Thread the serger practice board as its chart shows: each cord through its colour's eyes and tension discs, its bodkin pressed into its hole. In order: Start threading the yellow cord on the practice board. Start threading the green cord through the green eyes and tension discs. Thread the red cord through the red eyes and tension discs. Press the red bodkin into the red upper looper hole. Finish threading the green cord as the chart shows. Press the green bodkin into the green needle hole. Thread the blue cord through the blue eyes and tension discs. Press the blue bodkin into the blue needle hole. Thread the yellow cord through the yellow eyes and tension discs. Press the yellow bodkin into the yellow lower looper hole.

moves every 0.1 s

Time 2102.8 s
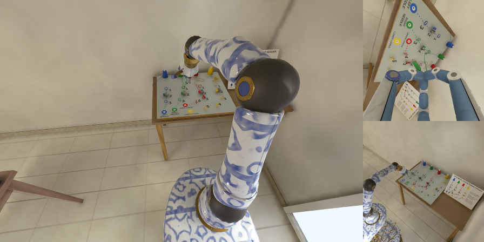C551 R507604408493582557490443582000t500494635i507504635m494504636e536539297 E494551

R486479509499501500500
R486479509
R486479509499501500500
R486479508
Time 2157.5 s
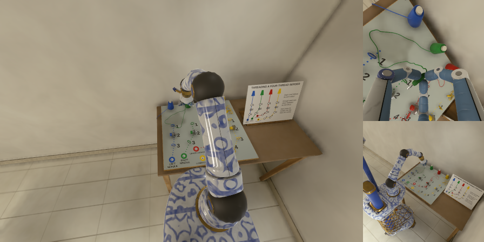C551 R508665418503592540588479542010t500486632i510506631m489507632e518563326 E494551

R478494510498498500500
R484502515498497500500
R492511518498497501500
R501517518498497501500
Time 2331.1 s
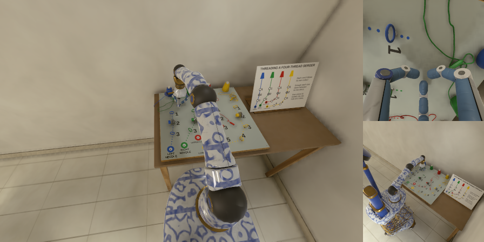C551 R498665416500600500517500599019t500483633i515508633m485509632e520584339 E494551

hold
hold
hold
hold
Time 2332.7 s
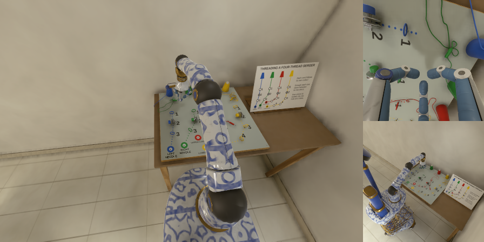C551 R501650414500600501517499599019t500483633i515508633m485509632e522576336 E494551

R501492499
R500497500
hold
hold
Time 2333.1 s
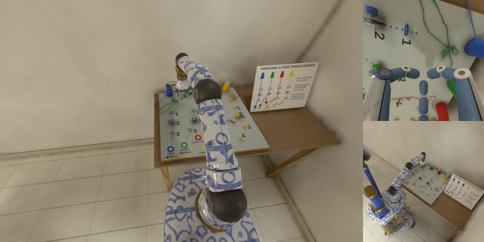C551 R501649414500600500517500599019t500483633i515508633m485509632e522576336 E494551

hold
hold
B501500500
B506502500
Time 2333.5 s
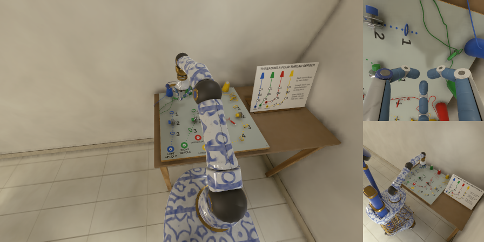C551 R501649414500600500517500599019t500483633i515508633m485509632e522576336 E494551

B513504500
B516505500
B511503500
hold
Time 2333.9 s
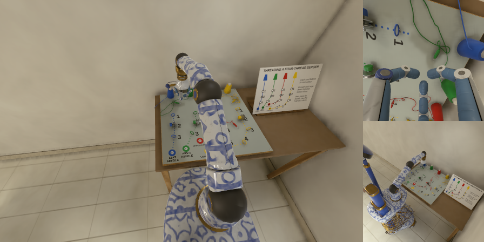C551 R501649414500600500517500599019t500483633i515508633m485509632e522576336 E494551

hold
hold
hold
hold
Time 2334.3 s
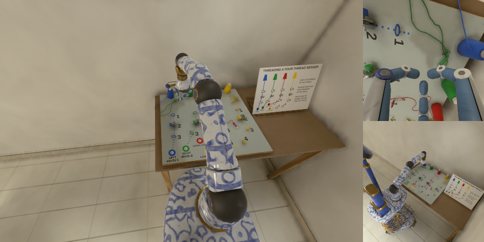C551 R501649414500600500517500599019t500483633i515508633m485509632e522576336 E494551

hold
hold
hold
hold
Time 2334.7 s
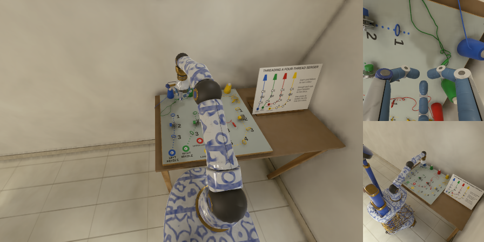C551 R501649414500600500517500599019t500483633i515508633m485509632e522576336 E494551

hold
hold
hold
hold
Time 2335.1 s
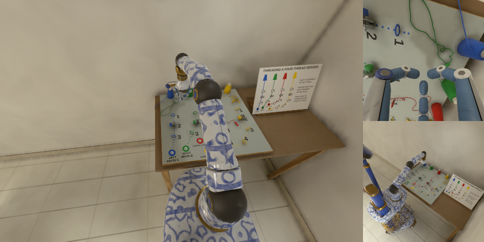C551 R501649414500600500517500599019t500483633i515508633m485509632e522576336 E494551

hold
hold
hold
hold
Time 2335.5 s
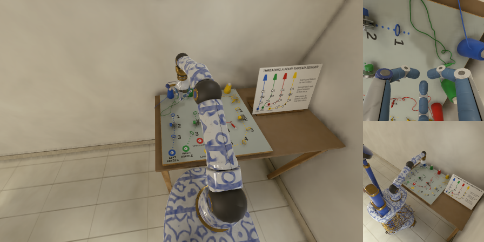C551 R501649414500600500517500599019t500483633i515508633m485509632e522576336 E494551

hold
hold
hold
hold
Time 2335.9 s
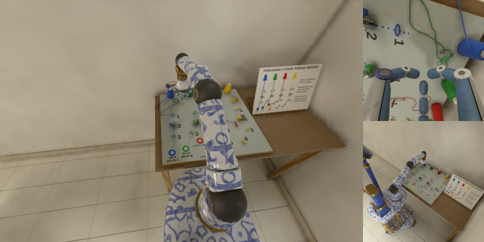C551 R501649414500600500517500599019t500483633i515508633m485509632e522576336 E494551

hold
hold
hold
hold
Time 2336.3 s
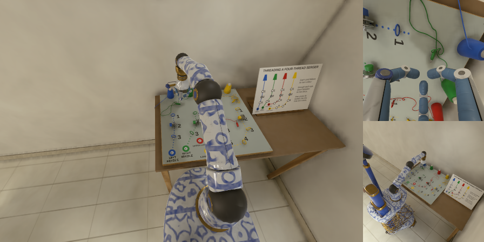C551 R501649414500600500517500599019t500483633i515508633m485509632e522576336 E494551

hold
R497508508503507501500t500498500i502501500m498501500
R495517515505515502500
R494520518506517502500
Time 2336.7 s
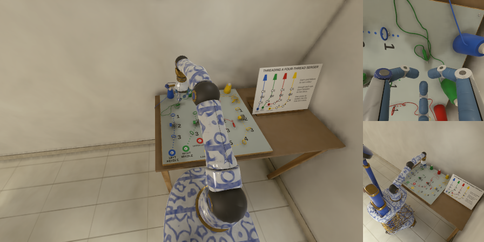C551 R500654418499600505531496595022t500481633i516509633m484510632e521578337 E494551

R493519518507517503500
R493519518507517504500
R494520518506517504500
R494519519506517504500
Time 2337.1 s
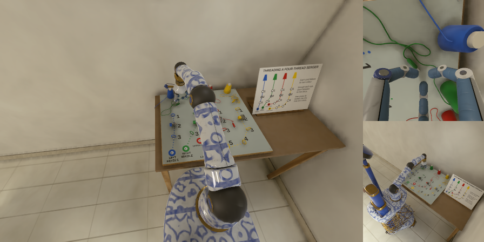C551 R497662427496599515554490583023t500481633i517509633m483510632e519585340 E494551

R494518518507516504500
R496511511505510503500
hold
hold
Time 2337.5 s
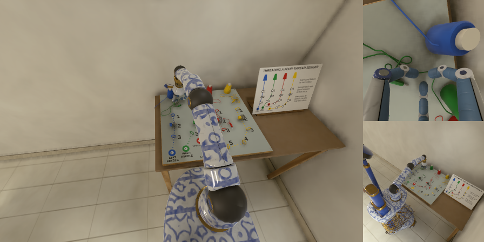C551 R496666431495598520564488576023t500481633i517509633m483510632e517588341 E494551

hold
hold
R500500500
hold
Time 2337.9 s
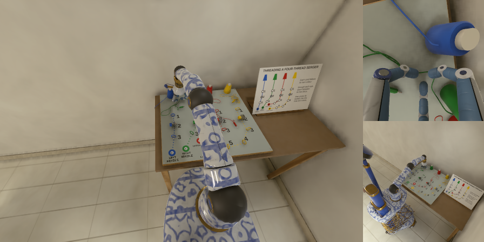C551 R496666431495598520564487576023t500481633i517509633m483510632e517588341 E494551

R500500499
R503500489495500499500
R506500477490500497500
R507500471487500497500
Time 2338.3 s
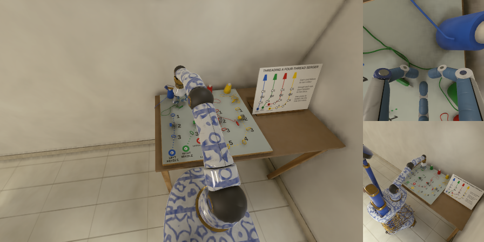C551 R497667424498599511564493577023t500481633i517509633m483510632e517587340 E494551

R507500471486500497500
R505500480490500498500
R502500492
R501500498
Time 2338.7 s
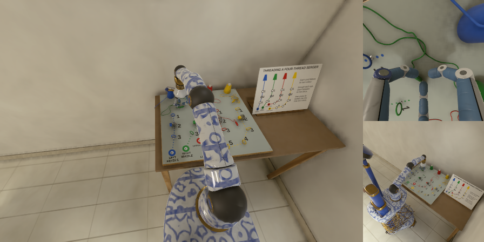C551 R499667417500600500564500577023t500481633i517509633m483510632e518586340 E494551

hold
hold
hold
hold
